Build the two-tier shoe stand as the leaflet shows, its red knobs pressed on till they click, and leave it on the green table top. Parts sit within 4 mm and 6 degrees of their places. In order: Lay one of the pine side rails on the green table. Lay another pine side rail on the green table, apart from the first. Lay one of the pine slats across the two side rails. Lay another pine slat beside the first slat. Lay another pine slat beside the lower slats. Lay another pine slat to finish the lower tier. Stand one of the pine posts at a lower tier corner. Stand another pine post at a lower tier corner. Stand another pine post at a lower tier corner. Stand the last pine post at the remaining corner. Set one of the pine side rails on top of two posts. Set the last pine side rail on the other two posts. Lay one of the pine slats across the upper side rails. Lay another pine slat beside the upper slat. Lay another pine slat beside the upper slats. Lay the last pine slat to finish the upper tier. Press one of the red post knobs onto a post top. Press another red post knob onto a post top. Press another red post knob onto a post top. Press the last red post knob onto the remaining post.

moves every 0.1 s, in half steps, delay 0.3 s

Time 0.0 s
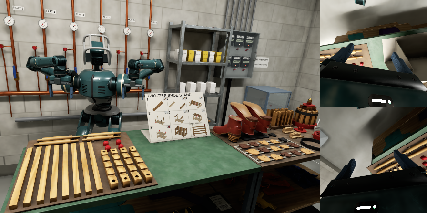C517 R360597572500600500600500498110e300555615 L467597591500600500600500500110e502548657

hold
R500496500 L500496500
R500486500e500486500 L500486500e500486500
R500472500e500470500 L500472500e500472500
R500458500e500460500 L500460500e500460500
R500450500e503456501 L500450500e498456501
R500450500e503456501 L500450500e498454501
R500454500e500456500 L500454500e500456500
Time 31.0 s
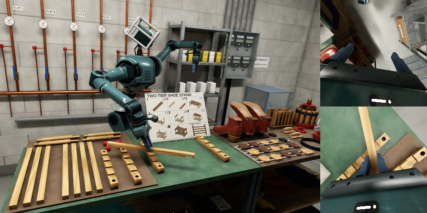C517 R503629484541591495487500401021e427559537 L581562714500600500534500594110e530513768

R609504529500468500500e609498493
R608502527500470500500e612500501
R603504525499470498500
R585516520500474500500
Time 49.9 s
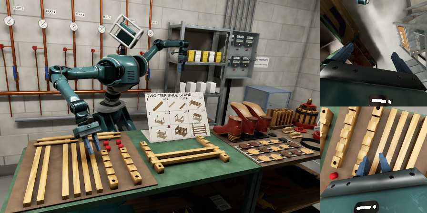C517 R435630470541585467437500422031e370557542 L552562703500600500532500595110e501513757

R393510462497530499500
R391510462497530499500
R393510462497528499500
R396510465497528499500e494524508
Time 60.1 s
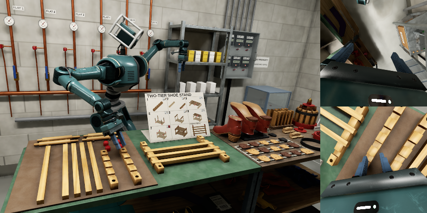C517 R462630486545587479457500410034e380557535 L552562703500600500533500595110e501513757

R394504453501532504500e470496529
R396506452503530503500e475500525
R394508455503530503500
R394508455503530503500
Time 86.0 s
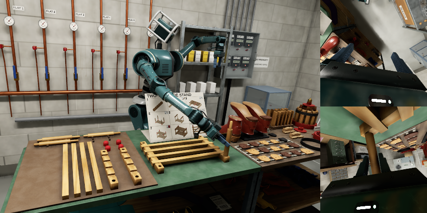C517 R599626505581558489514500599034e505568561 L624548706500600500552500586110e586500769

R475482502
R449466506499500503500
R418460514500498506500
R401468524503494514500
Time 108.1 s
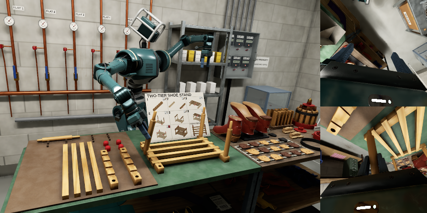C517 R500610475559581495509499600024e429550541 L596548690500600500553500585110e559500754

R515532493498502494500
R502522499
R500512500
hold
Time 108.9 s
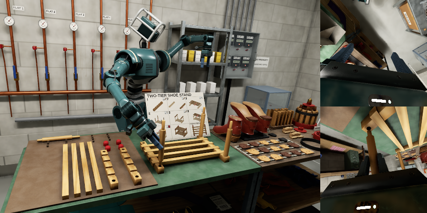C517 R512618470569571491513500599024e442559540 L596548690500600500553500585110e558500754

R500510500
R500512500
R500512500
R501510502
R500510500
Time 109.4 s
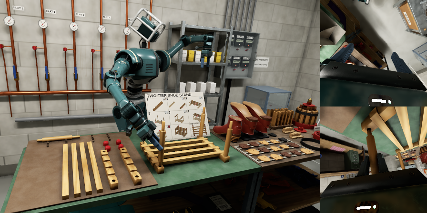C517 R512619470569571491513500599024e443559540 L596548690500600500553500585110e558500754

R500512500
R500512500
R500510500
R500510500
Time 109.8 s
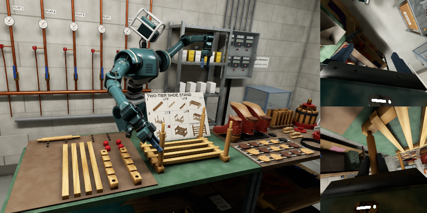C517 R512622470569571491513500599024e444560541 L596548690500600500553500585110e559500754

R500510500
R500512500
R500510500
R500508500
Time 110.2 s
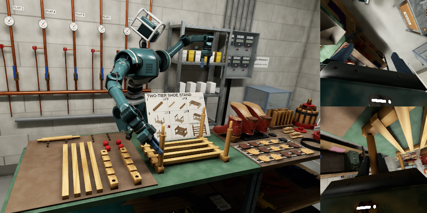C517 R512624470569571491513500599024e445562541 L596548690500600500553500585110e558500754

R500504500
R500502500
hold
hold
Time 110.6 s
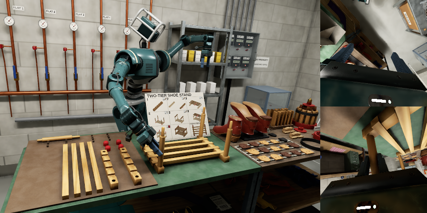C517 R512626470569571491513500599024e446563541 L596548690500600500553500585110e558500754

R500500500500500500513
hold
hold
R500500500
R492492501
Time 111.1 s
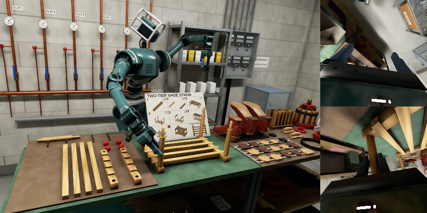C517 R512626470569571491513500599032e447563541 L596548690500600500553500585110e559500754

R472472503
R444454510501500504500
R418454521501496510500
R403470532502494518500
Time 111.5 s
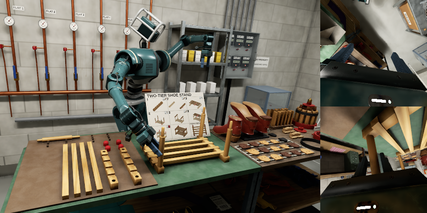C517 R511625470569571491513500599037e446563541 L596548690500600500553500585110e558500754

R394494543503490528500
R392512548505488534500
R390518549504486537500
R390520549502486537500
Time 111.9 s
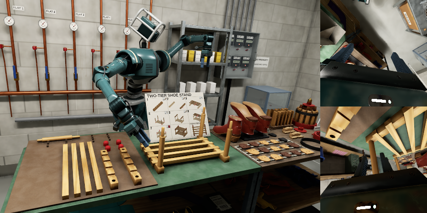C517 R494617475563578493511501599037e428554542 L596548690500600500553500585110e559500754

R388520550502488537500
R388518550502488537500
R389518547500488538500
R389518547498486539500
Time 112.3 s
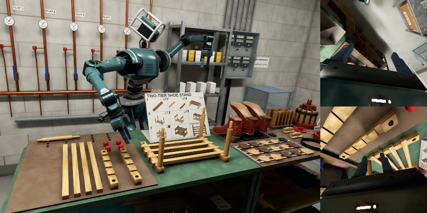C517 R471621486540591499501501600037e414547547 L596548690500600500553500585110e559500754

R389516547498488539500e456476532
R389514545498488539500
R389514545497488537500
R387516546496488537500
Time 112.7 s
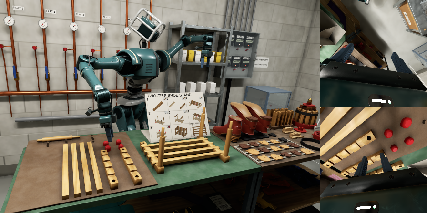C517 R447624496514599501492500600037e404541553 L596548690500600500553500585110e559500754

R389514545496488537500
R389512545496488537500e475468532
R389512545493488536500e477472531
R391512545491488537500e482470527
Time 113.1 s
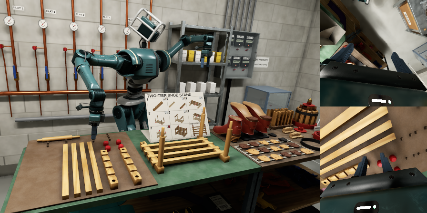C517 R424627505487599498484500599037e396536560 L596548690500600500553500585110e559500754

R391510545491488537500e490470520
R390510543491488537500e493472517
R390510543490488535500e496476514
R396508541490488533500e499484509
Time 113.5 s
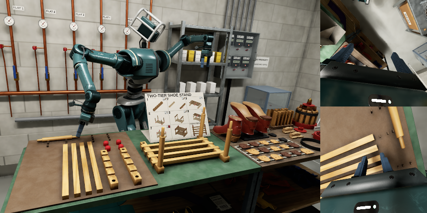C517 R401629515462592490475500597037e391529566 L596548690500600500553500585110e559500754

R407506537489490531500
R423506530492492526500
R444504521494494519500
R465504514496496512500
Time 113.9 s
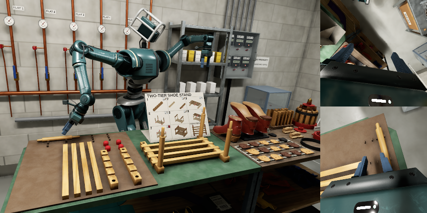C517 R379631523443579480467500594037e390524569 L596548690500600500553500585110e559500754

R482502508498498507500
R491500503
hold
hold
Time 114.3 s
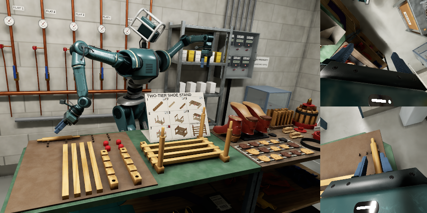C517 R368632527434571474463500593037e391524568 L596548690500600500553500585110e558500754

hold
R502518499
R502536499
R502548499
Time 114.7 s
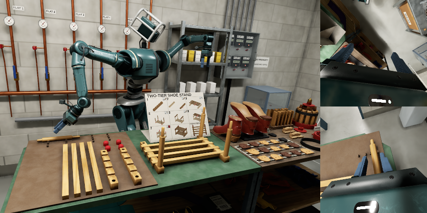C517 R367632528434570474463499593037e391524568 L596548690500600500553500585110e558500754

R500546500
R500538500
R500528500
R501516502
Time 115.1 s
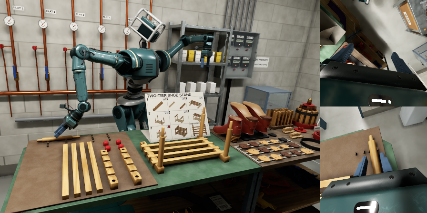C517 R367639528434570474463499593037e393529564 L596548690500600500553500585110e558500754

hold
hold
R500500500500498500463
hold
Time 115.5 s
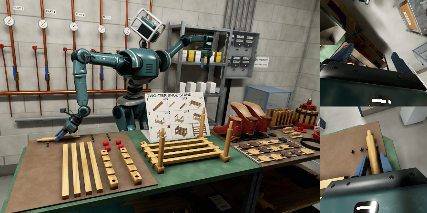C517 R367644528434570474463499593037e395533561 L596548690500600500553500585110e558500754

hold
hold
R500500500
hold
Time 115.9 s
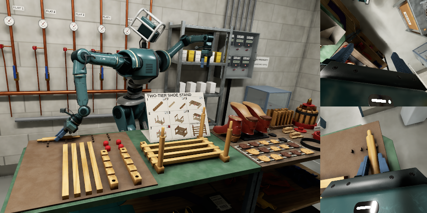C517 R367644528434570473462499592026e395533561 L596548690500600500553500585110e558500754

hold
R506470500499500498500
R516442499503500495500
R544434498506496485500
R575448498511490475500
R594460496515488468500
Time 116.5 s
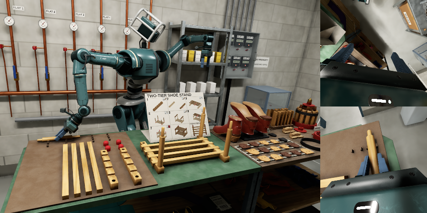C517 R368642528434571473462500592024e394532562 L596548690500600500553500585110e558500754

R599468494517488467500e487470532
R602472496517488467500
R602474498517488467500
R601472498518488467500
